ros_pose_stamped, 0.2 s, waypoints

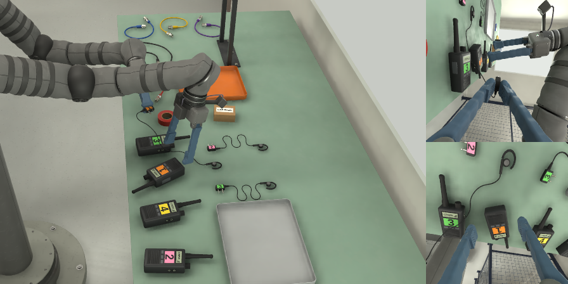R 603 -259 889, -24 -10 -97, 39 -92 0, 82. L 536 -92 919, 6 -99 -11, -7 -12 99, 8. Camera 403 -1320 1911, 20 71 -68, 97 -22 6
right_pose: {position: {x: 0.6029, y: -0.2590, z: 0.8889}, orientation: {x: 0.971, y: 0.199, z: -0.129, w: 0.026}}
right_gripper: {position: 0.0824}
left_pose: {position: {x: 0.5360, y: -0.0919, z: 0.9194}, orientation: {x: 0.746, y: -0.007, z: 0.047, w: 0.665}}
left_gripper: {position: 0.0082}

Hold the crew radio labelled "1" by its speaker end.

right_pose: {position: {x: 0.5957, y: -0.2617, z: 0.8672}, orientation: {x: 0.979, y: 0.196, z: -0.061, w: 0.012}}
left_pose: {position: {x: 0.5359, y: -0.0919, z: 0.9195}, orientation: {x: 0.747, y: -0.002, z: 0.050, w: 0.663}}
left_gripper: {position: 0.0000}
